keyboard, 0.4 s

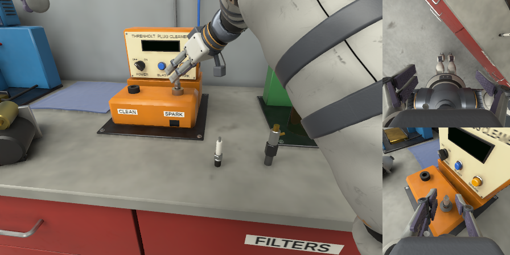R -36 158 597, -57 64 51, 66 0 75, 41. L -147 2 104, 0 100 0, 79 0 62, 120. Camera 323, 0 50 87, 100 0 0

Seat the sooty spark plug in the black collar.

R> d31 r28 s41 q1
